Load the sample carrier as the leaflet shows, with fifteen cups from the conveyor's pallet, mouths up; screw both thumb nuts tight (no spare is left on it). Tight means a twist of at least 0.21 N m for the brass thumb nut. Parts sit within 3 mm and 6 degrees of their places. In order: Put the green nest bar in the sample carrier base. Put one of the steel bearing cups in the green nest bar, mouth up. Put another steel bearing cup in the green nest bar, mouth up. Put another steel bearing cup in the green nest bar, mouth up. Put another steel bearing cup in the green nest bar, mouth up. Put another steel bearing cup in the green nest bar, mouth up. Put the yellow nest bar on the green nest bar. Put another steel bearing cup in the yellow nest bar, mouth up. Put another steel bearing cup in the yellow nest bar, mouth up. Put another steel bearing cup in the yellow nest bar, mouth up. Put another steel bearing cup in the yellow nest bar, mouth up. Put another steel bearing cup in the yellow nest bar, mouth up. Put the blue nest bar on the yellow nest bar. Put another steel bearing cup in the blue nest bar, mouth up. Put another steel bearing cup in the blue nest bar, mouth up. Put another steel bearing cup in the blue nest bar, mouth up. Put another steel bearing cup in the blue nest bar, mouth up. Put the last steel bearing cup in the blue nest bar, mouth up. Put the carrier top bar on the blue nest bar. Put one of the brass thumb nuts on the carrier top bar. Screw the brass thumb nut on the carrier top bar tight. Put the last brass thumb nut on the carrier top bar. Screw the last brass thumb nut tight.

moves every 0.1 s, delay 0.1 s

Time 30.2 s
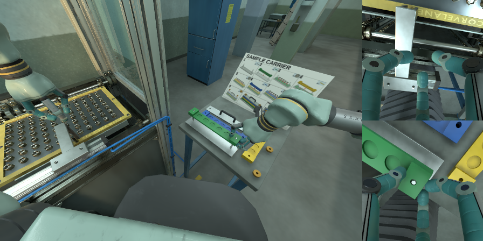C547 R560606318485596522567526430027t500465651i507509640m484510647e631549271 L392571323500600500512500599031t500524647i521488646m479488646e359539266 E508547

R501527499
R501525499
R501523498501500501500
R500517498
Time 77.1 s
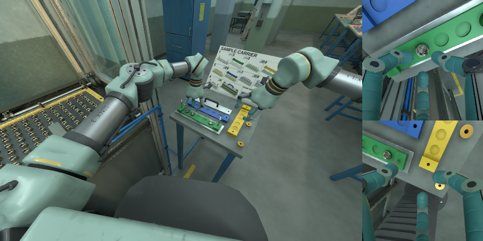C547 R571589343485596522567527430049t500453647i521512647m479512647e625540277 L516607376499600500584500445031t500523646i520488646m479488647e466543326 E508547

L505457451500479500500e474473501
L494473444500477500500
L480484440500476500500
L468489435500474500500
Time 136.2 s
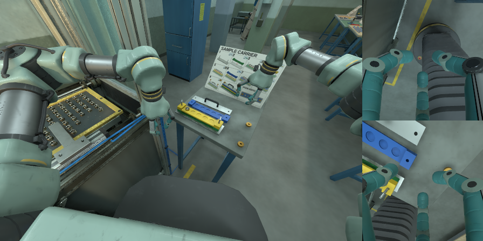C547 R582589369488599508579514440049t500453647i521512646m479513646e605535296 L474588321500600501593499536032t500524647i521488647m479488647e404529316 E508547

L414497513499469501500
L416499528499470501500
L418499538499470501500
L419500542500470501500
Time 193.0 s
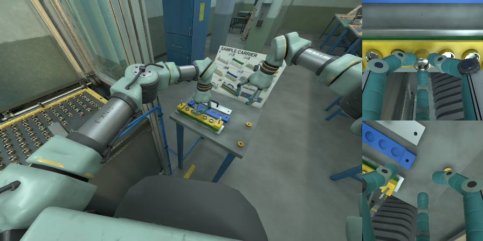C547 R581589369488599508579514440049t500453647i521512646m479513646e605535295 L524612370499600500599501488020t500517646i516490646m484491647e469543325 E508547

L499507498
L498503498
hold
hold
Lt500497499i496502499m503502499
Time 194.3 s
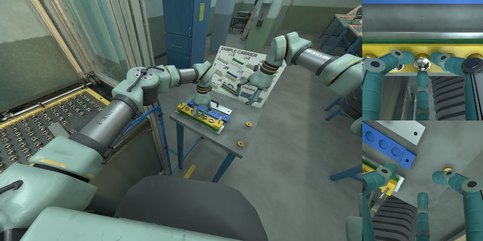C547 R581589369488599508579514440049t500453647i521512646m479513646e605535295 L524615370499600500599501488028t500522646i519488646m481489646e470545325 E508547

L498485498t500502500
L496469494500498500500t500501500
L492450486500496500500i499501500m500501500
L484445474500493500500t500500501m500501500
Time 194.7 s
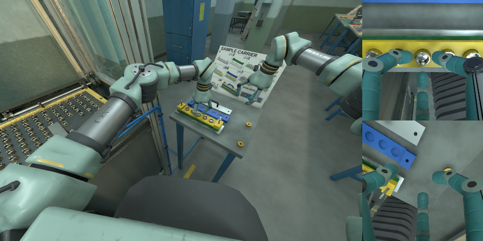C547 R581589369488599508579514440049t500453647i521512646m479513646e605535295 L523610369499600500599501489033t500524646i521487646m479487647e469543325 E508547

L476453461500489500500
R497498498 L468465451500487500500
R491501498500499499500 L461476441500484500500e439484502
R484505497 L455481434499482500500
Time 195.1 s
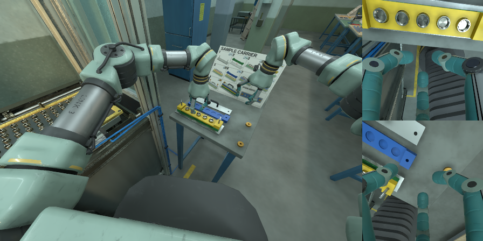C547 R581589369488599508579514440049t500453647i521512646m479513646e605535295 L516595358499600501600501500032t500524647i520488646m479488647e455531326 E508547

R473517495 L448486432499480500500
R466531493 L441488433499479500500
R469547493 L433490439499478500500
R477556495 L428491445499478500500
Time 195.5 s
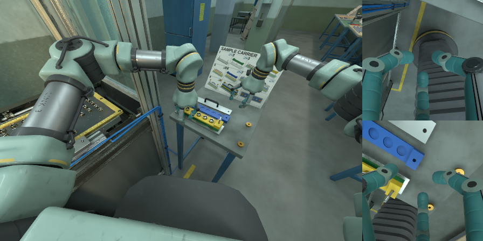C547 R573596368489599508580514441049t500453647i521512646m479513646e604537296 L500591337500600501598500522032t500524647i520488646m479488647e434527325 E508547

R486552496 L424492451499479500500
R492540497 L422493455499479500500
R496523498 L418494465499478500500
L416495478499477500500
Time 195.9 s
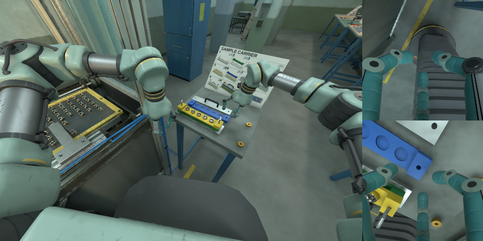C547 R569612367489599508579514441049t500453647i521512646m479513646e604547298 L476589321500600501590500544032t500524647i520488646m479488647e409527318 E508547

L415496498499477500500
L416498516499478501500
L418499529499479501500
L420500536500479501500
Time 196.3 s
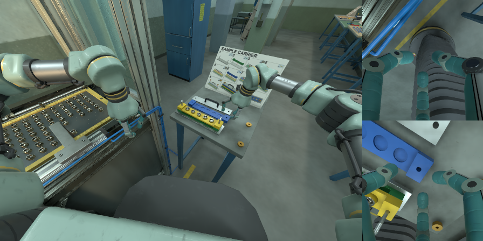C547 R569614368489599508579514441049t500453647i521512646m479513646e604549298 L449588322501600500576499565032t500524647i520488646m479488647e384530303 E508547

L421500540500479501500
L422501541500479501500
L422503542500480501500
L422507541501481501500
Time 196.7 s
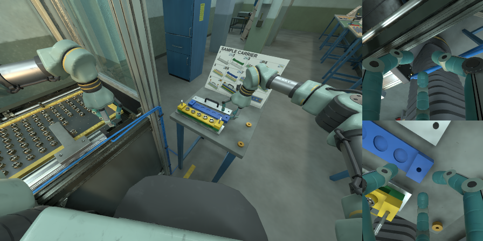C547 R569614368489599508579514441049t500453647i521512646m479513646e604549298 L424588334501600500558500581032t500524647i520488646m479488647e372534289 E508547

L422513541501482501500
L423518541501483501500
L423521541500483501500
L424523541500484501500
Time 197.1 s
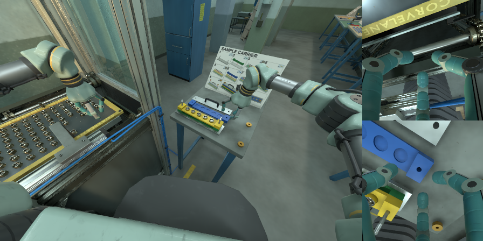C547 R569614368489599508580514441049t500453647i521512646m479513646e604549298 L399593348501600500541500591032t500524647i520488646m479488647e368537284 E508547

L426524540501484501500
L428524539501485501500
L430523531501486502500
L432521522501488502500
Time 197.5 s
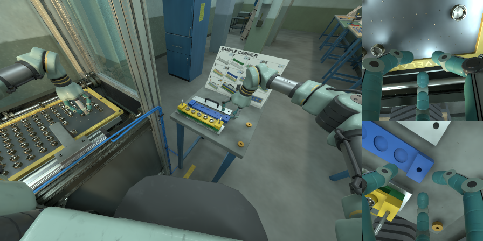C547 R569614368489599508580514441049t500453647i521512646m479513646e604549298 L375601361502600499524500597032t500524647i520488646m479488647e371540289 E508547

L434519507501490502500
L434517487501493501500
L440514471501495501500
L452509465
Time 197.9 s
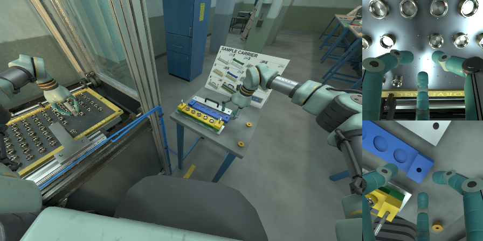C547 R569614367489599508580514441049t500453647i521512646m479513646e604549298 L353607363501600499513500599032t500524647i520488646m479488647e376544296 E508547

L468505469
R501499498 L483502481
hold
L500499497
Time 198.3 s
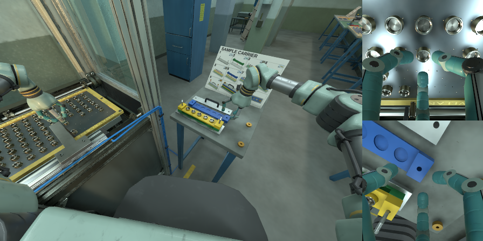C547 R569614368489599508579514441049t500453647i521512646m479513646e605549298 L342610355501600500511500599032t500524647i520488646m479488647e371546290 E508547

hold
hold
hold
hold
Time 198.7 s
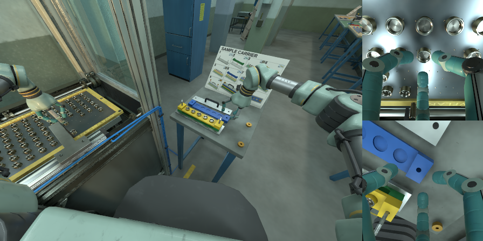C547 R569614367489599508580514441049t500453647i521512646m479513646e604549298 L342610354501600500511500599032t500524647i520488646m479488647e371546289 E508547

L502497498
R501498498 L504497498
L504497498
hold
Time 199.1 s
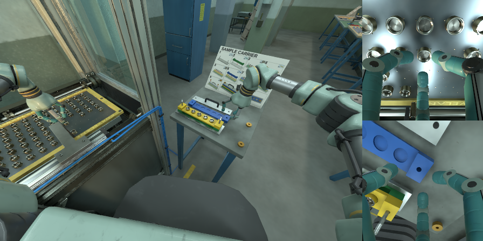C547 R569614368489599508580514441049t500453647i521512646m479513646e605549298 L342610354501600500511500599032t500524647i520488646m479488647e371545289 E508547

hold
L502498498
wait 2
R501502499
R501506499
R501513499
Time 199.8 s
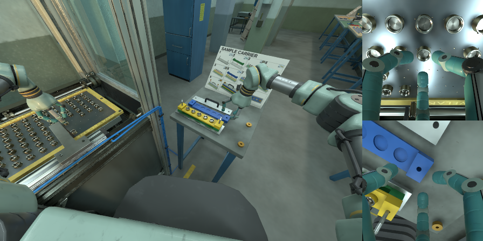C547 R569614367489599508579514441049t500453647i521512646m479513646e605549298 L343610354501600500511500599032t500524647i520488646m479488647e370545289 E508547

R502518499501501500500
R502522499
R502523499
R501520499
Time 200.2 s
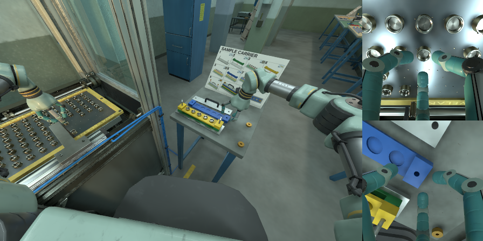C547 R570619368489599508579514440049t500453647i521512646m479513646e605552298 L343610354501600500511500599032t500524647i520488646m479488647e371545289 E508547

R501514499
R501508498
hold
hold
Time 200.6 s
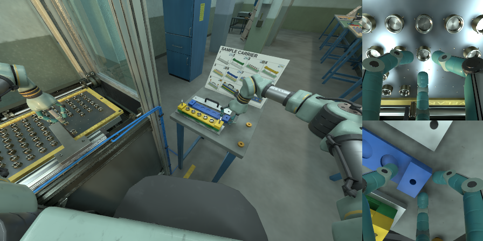C547 R570625368489599509579514440049t500453647i521512646m479513646e604556298 L342610354501600500511500599032t500524647i520488646m479488647e370545289 E508547

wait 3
R501500499
Rm499499501
hold
hold
R500500499t500515500i494496501
Rt500509503i487492494
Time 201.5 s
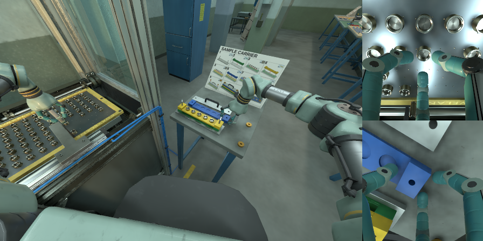C547 R570625368489599509579514440048t500453647i521512646m479512647e604556298 L343610354501600500511500599032t500524647i520488646m479488647e371545289 E508547

Rt500519498i487492494
Rt500520495i487493493m507496500
Rt500517498i488492492m514493494
Rt500510502i490490492m514493494
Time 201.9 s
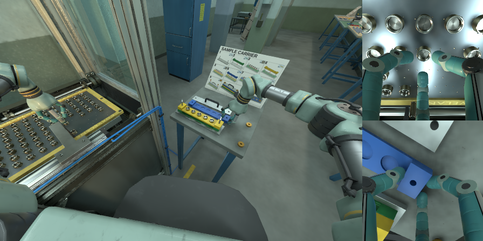C547 R570625368489599509579515440033t500465648i511509643m479511647e604556298 L343610354501600500511500599032t500524647i520488646m479488647e371545289 E508547

Rt500508502i492488493m513492494
R502502498499500499500i496488494m511490492
Rt500510498i498490496m510488492
Rt500512498i500491498m509486492
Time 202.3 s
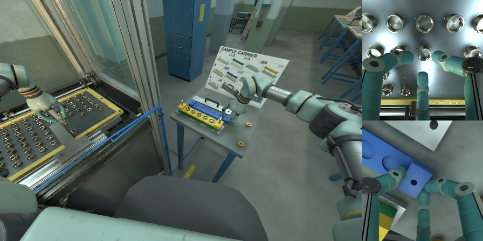C547 R570624368488599510579515440022t500465651i506508640m491508644e604556298 L343610354501600500511500599032t500524647i520488646m479488647e371545289 E508547

Rm507485491
hold
hold
R500497498
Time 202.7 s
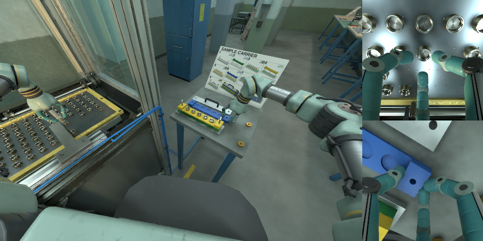C547 R570624368488599509579515440021t500464651i506506640m493506642e604556298 L343610354501600500511500599032t500524647i520488646m479488647e371546290 E508547

R500490498
R499479499
R499470499
R500468498 L501497497
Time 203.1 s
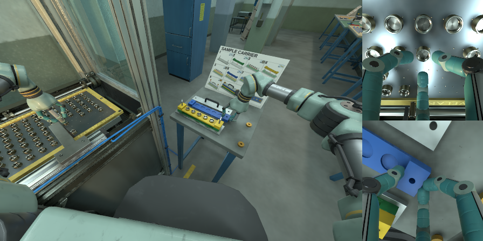C547 R570621368489599509579514440021t500462652i507505641m493505641e604554298 L342610354501600500511500599032t500524647i520488646m479488647e370545289 E508547

R500472498
R501481498
hold
hold
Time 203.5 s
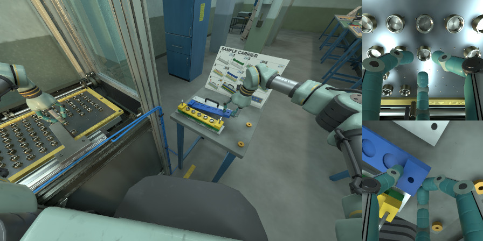C547 R570613368490599508579513440021t500461652i507504640m494504639e604549298 L342609354501600500511500599032t500524647i520488646m479488647e370545289 E508547

R501497499501500501500
hold
hold
R499492496501500502500
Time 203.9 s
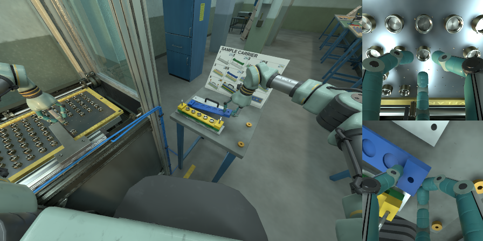C547 R570613368490599508579513440021t500461652i507504640m494504639e604548298 L343610354501600500511500599032t500524647i520488646m479488647e370545288 E508547

R498485494501501503500
R495472490502501505500e508493495
R492461486503501507500e513490491
R485452478504502509500
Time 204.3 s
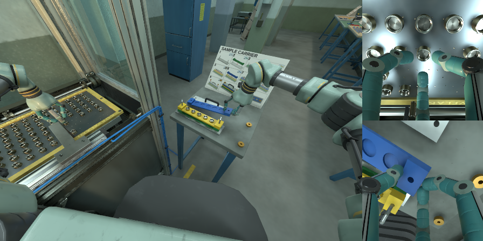C547 R568608366487599509578516440021t500461652i507504640m494504639e606547297 L343609354501600500511500599032t500524647i520488646m479488647e370545288 E508547

R479450469504502510500
R472461462503502510500
R469477458502502508500
R472490463502501506500
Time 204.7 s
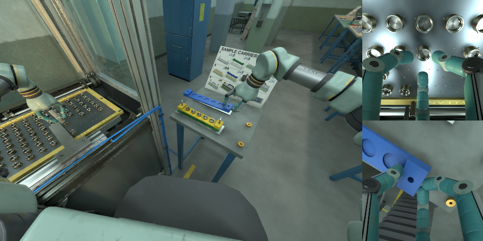C547 R561594357478597513575526439021t500461652i507504640m494504639e613543291 L342610354501600500511500599032t500524647i520488646m479488647e370545289 E508547

R478498472501501505500
R487503482
R493505490500500502500
R498506495
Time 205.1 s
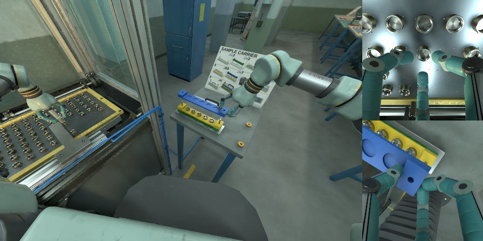C547 R554594349474596514573529438021t500461652i507504640m494504639e616544288 L343610354501600500511500599032t500524647i520488646m479488647e371545289 E508547

R500506497500500500500
hold
hold
R501500499
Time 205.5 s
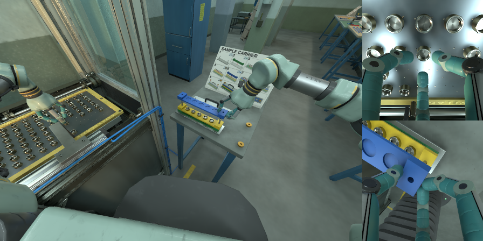C547 R553596348475596514573528438021t500461652i507504640m494504639e616545288 L343610354501600500511500599032t500524647i520488646m479488647e370545289 E508547

R501499499
hold
hold
R500500499
R500503500
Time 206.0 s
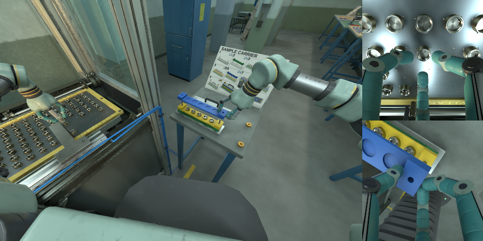C547 R553596348475596514573528438021t500461652i507504640m494504639e616546288 L343610354501600500511500599032t500524647i520488646m479488647e370545289 E508547

R500505500
R500506500500500500500
R500504500
R500503499
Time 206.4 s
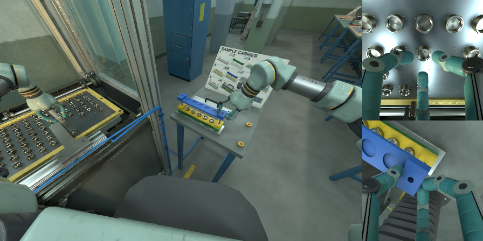C547 R553598349475596514573528438021t500461652i507504640m494504639e616547289 L342610354501600500511500599032t500524647i520488646m479488647e370545289 E508547

R501502498
R501501497501499501500
R502501497
R502501498
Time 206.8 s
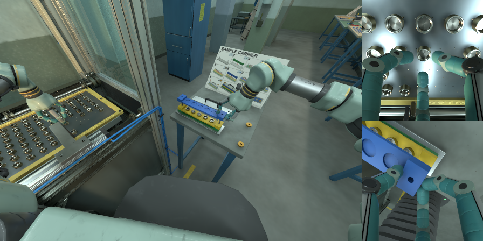C547 R553600349475596513574527438021t500461652i507504640m494504639e616547289 L343610354501600500511500599032t500524647i520488646m479488647e371545289 E508547

R502501499
R501501500
R501501501
R499501500501501500500
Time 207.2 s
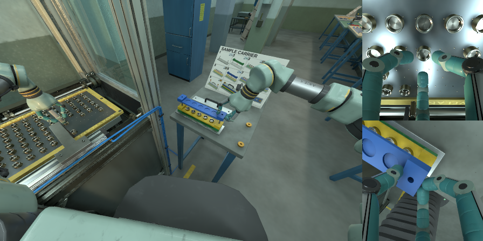C547 R553600349475596513574528439021t500461652i507504640m494504639e616548289 L342610354501600500511500599032t500524647i520488646m479488647e370545289 E508547

hold
R499500498
R500499497500501501500
R501499497
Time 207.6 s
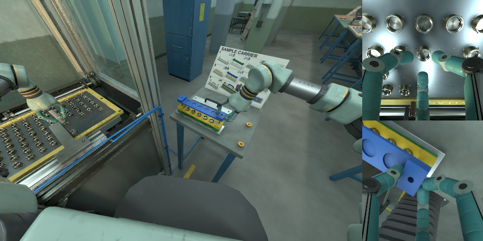C547 R553601349476596514574527438021t500461652i507504640m494504639e616548289 L342610354501600500511500599032t500524647i520488646m479488647e370545289 E508547

R502499497500500501500
R503499498501499501500
R502498499
R501498499
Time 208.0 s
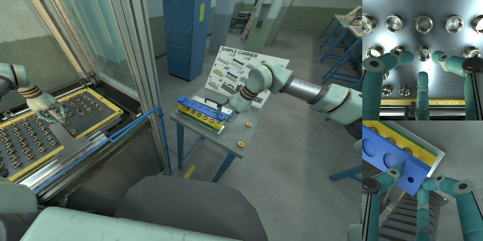C547 R553601349476596513574527438021t500461652i507504640m494504639e616548289 L343610354501600500511500599032t500524647i520488646m479488647e371545289 E508547

hold
R500498499
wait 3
R501501499
R501505499501500502500
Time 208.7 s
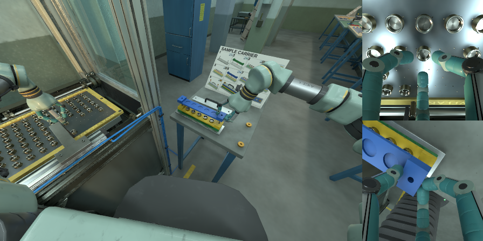C547 R553601349475596514574528438021t500461652i507504640m494504639e616548289 L343610354501600500511500599032t500524647i520488646m479488647e370545289 E508547

R502511498501500503500
R502517498
R502520498501500503500
R501519499
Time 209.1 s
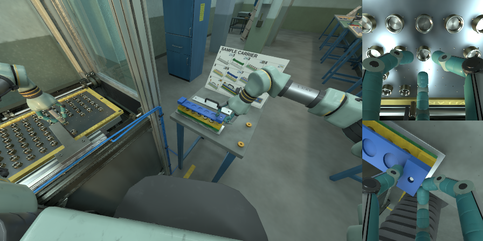C547 R553606349474596514573529438021t500461652i507504640m494504639e616551288 L343610354501600500511500599032t500524647i520488646m479488647e370545289 E508547

R501515499
R501510498
R501505498
hold
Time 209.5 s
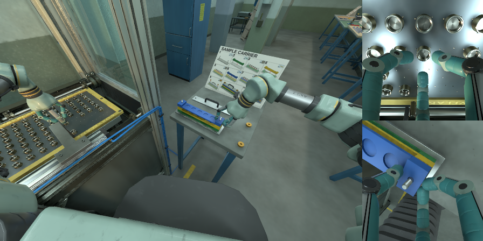C547 R553611349473595514573530439021t500461652i507504640m494504639e617554288 L343610354501600500511500599032t500524647i520488646m479488647e370545289 E508547

hold
hold
Rt500496499i507504500m493504502
Rt500485498i506504499m494503499
Rt500485498
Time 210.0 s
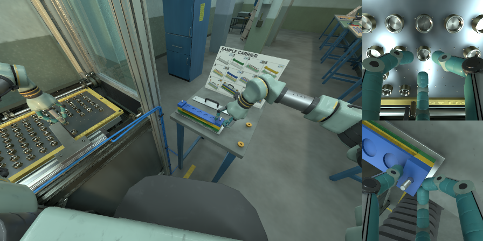C547 R553611349473595514573530439021t500460652i508504640m494504639e617555288 L343610354501600500511500599032t500524647i520488646m479488647e370545289 E508547

R501499498500500500500t500485498i507504500m494504499
Rt500494497i510506504m488507505
Rt500503497i507504504m492505505
Rt500507498i503502504m496502504
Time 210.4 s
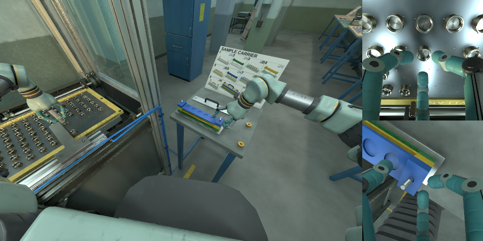C547 R553611349473595514573530439045t500444649i516509640m486509639e617555288 L343610354501600500511500599032t500524647i520488646m479488647e370545289 E508547

Rt500508499i500500503m499500503
Rt500505499i500500503m499500503
Ri501501502m498501503
hold
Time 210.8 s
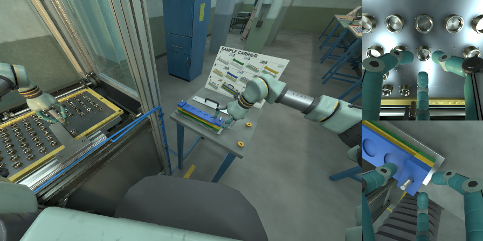C547 R553611349473595514573530439047t500452647i520512645m480512644e617555288 L343610354501600500511500599032t500524647i520488646m479488647e371545289 E508547

hold
R500492499i500500501
R501483499
R502468501
R507456503500500499500
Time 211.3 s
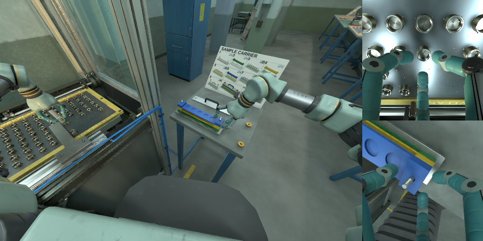C547 R553610349473595514573530439048t500453647i521512647m479513646e617554288 L343610354501600500511500599032t500524647i520488646m479488647e370545289 E508547

R519454513499499497500
R533460522498499494500
R545471531497498492500
R551479536497498491500
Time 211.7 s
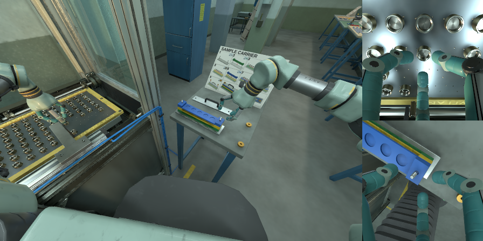C547 R558597353475596513574527439048t500453647i521512647m479513646e616545289 L343610354501600500511500599032t500524647i520488646m479488647e371545289 E508547

R551484537497498491500
R549487534498498491500
R539490527499498493500
R529492518500498495500
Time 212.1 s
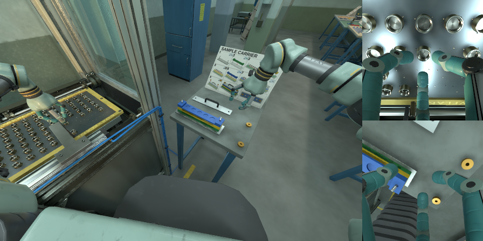C547 R574591364484598509578518440048t500453647i521512647m479513646e610537293 L343610354501600500511500599032t500524647i520488646m479488647e370545289 E508547

R517495510500499497500
hold
hold
hold
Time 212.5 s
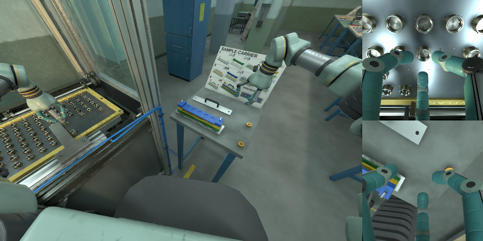C547 R582590369488599508579514441048t500453647i521512647m479513646e606535296 L342610354501600500511500599032t500524647i520488646m479488647e370545289 E508547

hold
L502501499
L502505500
L502510500500500501500
L502514500
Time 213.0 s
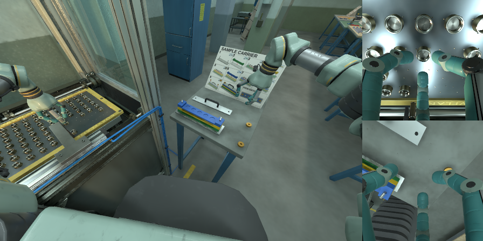C547 R582589370489599508579514441048t500453647i521512647m479513646e606535296 L343610354501600500511500599032t500524647i520488646m479488647e371546289 E508547

L501514499
L501511499
L501506498
hold
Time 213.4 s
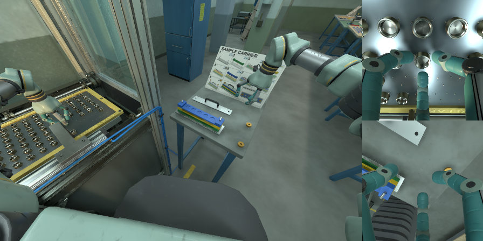C547 R582590370489599508579514441048t500453647i521512647m479513646e606535296 L343615355500600500511500599032t500524647i520488646m479488647e371548290 E508547

hold
hold
Lt500495500i498502501m505502500
Li497502501m505503500
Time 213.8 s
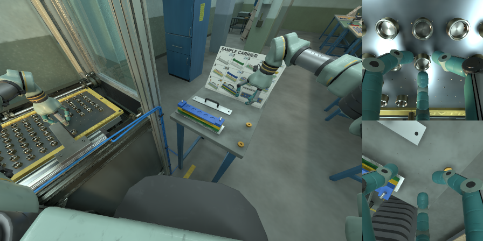C547 R582589370489599508579514441048t500453647i521512647m479513646e606535296 L343616355500600500511500599031t500524647i520488646m479488647e371548290 E508547

Lt500494500i496502501m505503500
Lt500496500i495503500m505503500
Lt500497499i496502498m505502498
Lt500496498i495503497m506503497
